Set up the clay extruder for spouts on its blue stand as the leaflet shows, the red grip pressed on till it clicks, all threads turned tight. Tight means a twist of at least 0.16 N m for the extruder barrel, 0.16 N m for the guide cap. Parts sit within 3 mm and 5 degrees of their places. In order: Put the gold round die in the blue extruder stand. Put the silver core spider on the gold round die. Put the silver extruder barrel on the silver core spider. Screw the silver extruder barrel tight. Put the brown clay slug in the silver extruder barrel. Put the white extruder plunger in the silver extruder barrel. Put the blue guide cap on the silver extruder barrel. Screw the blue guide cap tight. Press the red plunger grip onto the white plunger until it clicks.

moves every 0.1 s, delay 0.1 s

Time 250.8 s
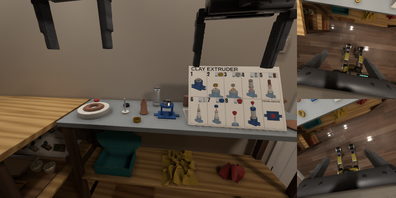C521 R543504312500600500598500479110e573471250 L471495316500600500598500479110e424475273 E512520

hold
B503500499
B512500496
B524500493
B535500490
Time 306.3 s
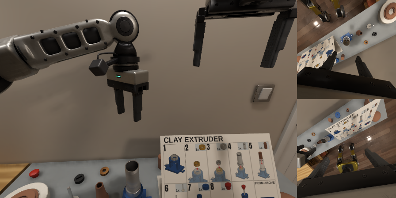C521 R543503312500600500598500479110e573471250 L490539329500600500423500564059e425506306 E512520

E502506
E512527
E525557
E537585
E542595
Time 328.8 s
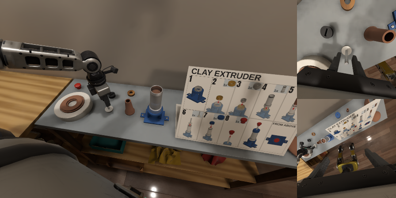C550 R560494305500600500591500458110e576462239 L454612346500600500558500418034e400528310 E524549

hold
L500500500500500500466
L500500500
hold
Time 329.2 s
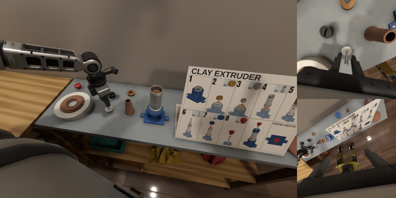C550 R560494305500600500591500458110e576462239 L454612346500600500558500418009e400528310 E524549

hold
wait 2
L501489500
L503477499
L511467498
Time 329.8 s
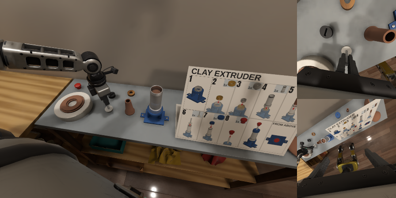C550 R560494305500600500591500458110e576462239 L455609346500600500558500418009e399527309 E524549

L520462496
L526457495
L530455494
L534455494
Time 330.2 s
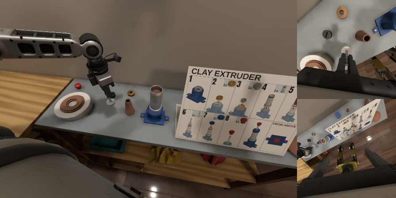C550 R560494305500600500591500458110e576462239 L462594345500600500558500418009e400524310 E524549

L536457494
L540460493e526477518
L543464492e532475519
L546468492e537477519
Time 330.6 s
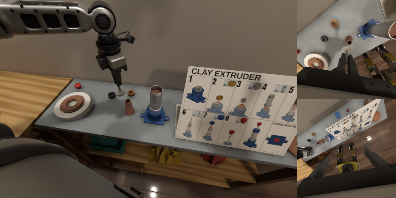C550 R560494305500600500591500458110e576462239 L480573341500600500558500418009e414513320 E524549

L548472491e540479517
L548477490e541481514
L546482491e540484511
L538489492
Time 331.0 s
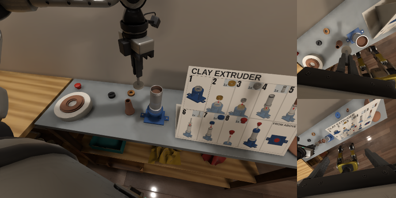C550 R560494305500600500591500458110e576462239 L501562337499600500558500418009e432504326 E524549

L529495494
L519501496
L510506498
hold
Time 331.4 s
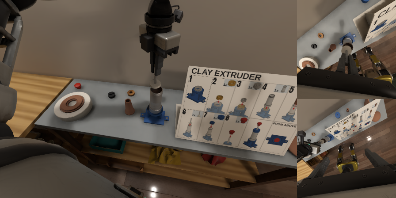C550 R560494305500600500591500458110e576462239 L512560334500600500558500418009e441503328 E524549

L500502500
hold
hold
L500505500
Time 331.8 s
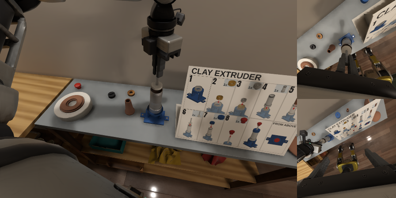C550 R560494305500600500591500458110e576462239 L512561334500600500558500418009e441504328 E524549

L500509500
L500511500
L500510501
L500509500
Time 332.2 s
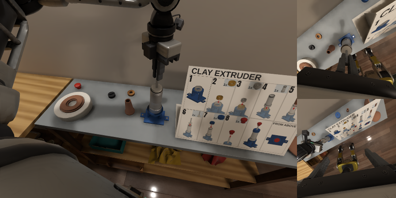C550 R560494305500600500591500458110e576462239 L513565334500600500558500418009e441505329 E524549

L500508500
L500507500501500499500
L500505500
L500503500
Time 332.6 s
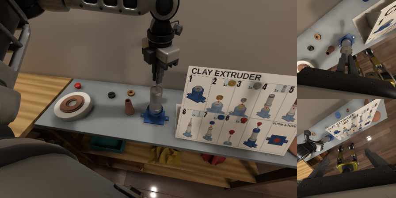C550 R560494305500600500591500458110e576462239 L513568334501600500558500418009e440507329 E524549

hold
hold
L500501500500500500525
hold
hold
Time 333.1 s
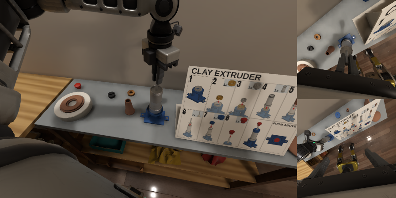C550 R560494305500600500591500458110e576462239 L513569334500600500558500418034e441507329 E524549

hold
L500497500500496500538
L500491500500488500500e501490497
L500487500500483500500e501489497
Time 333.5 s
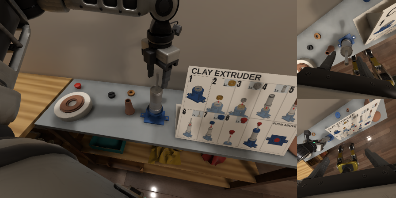C550 R560494305500600500591500458110e576462239 L513567334500600500564500423072e441505329 E524549

L500486500500481500500e501491497
L500486500500481500500
L500486500500482500500
L500486500500482500500
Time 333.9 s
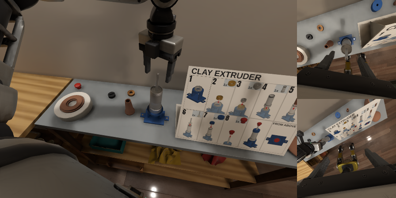C550 R560494305500600500591500458110e576462239 L513561334500600500583500444072e441502327 E524549

L500486500500482500500
L500486500500482500500
L500487500500482500500
L500490500500486500500
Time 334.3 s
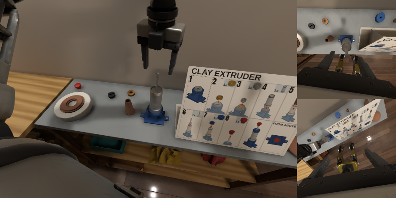C550 R560494305500600500591500458110e576462239 L513555334500600500595500469072e441499326 E524549

L500495500500493500500
hold
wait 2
B500500494
B500500482
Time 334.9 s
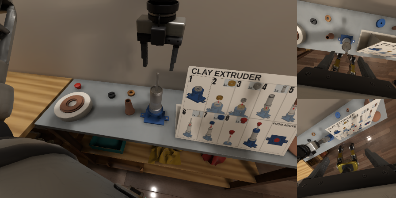C550 R560494305500600500591500458110e576462239 L513554334500600500597500475072e441498326 E524549

B500500469
L502500500 B500500458
R501500499 B500500448
B500500439
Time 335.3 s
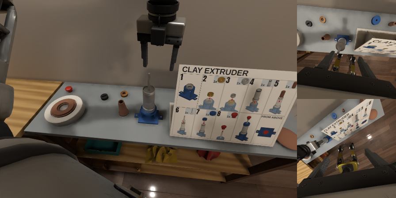C550 R560494305500600500591500458110e576462237 L513554334500600500597500475072e443498327 E524549

B500500432
R501500500 B500500428
L501500500500501500500 B500500425
B500500424
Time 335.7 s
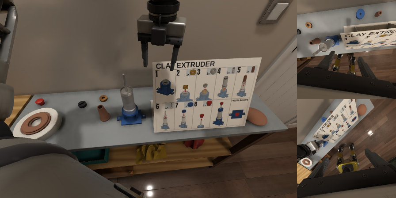C550 R560494305500600500591500458110e576462237 L513554334500600500597500475072e444498328 E524549

B500500426
B500500429
B500500435
L499500500 B500500443
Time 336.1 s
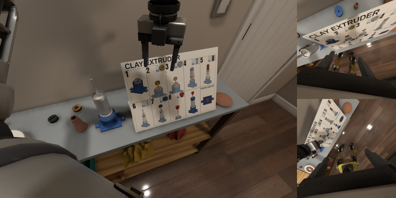C550 R560494305500600500591500458110e576462237 L513554334500600500597500474072e444498327 E524549

B500500452
B500500463
L499500500 B500500475
R499500500 L499500500500499500500 B500500487
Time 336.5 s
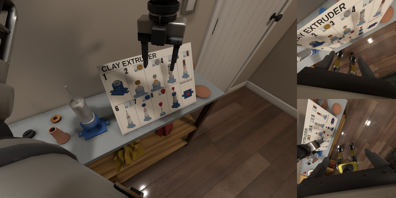C550 R560494305500600500591500458110e576462238 L513554334500600500597500474072e442498326 E524549

R498500501 L499500500
L499500500
hold
hold
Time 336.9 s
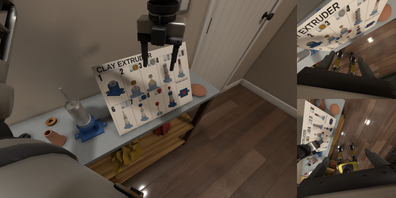C550 R560494306500600500591500458110e576462239 L513554334500600500597500475072e441498326 E524549

L499500501500498500500
L491497509500488500500
L482495517500476500500
L476494523500468500500
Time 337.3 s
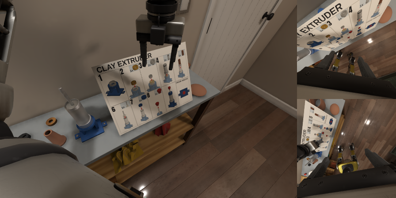C550 R560494306500600500591500458110e576462239 L510553337500600500599500487072e437498325 E524549

L473493526500464500500
L471493528500463500500e481498493
L470494529500463500500e483498493
L470495530501463500500e486500494
